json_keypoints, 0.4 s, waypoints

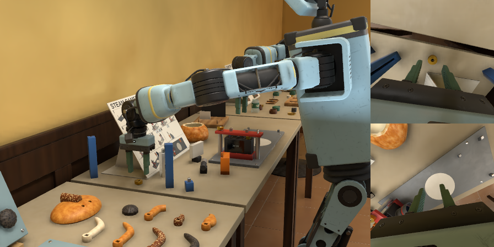R 393 -249 1000, 1 0 -100, -35 -94 -1, 37. L 572 380 902, 0 0 -100, 100 -1 0, 50. Base. Camera -127 1586 1376, 39 -89 -22, -92 -39 -2
{"right": {"points": [392.0, -249.9, 1119.7, 402.9, -222.5, 999.9, 383.1, -276.2, 999.5]}, "left": {"points": [572.2, 380.5, 1021.7, 606.8, 379.7, 901.6, 536.6, 380.4, 901.9]}, "base": [0.0, 0.0, 0.000]}

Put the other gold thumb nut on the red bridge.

{"right": {"points": [392.0, -250.0, 1119.5, 402.9, -222.6, 999.7, 383.1, -276.3, 999.3]}, "left": {"points": [571.5, 383.9, 984.6, 606.2, 383.5, 864.5, 536.0, 383.6, 864.7]}, "base": [0.1, -0.3, 0.000]}
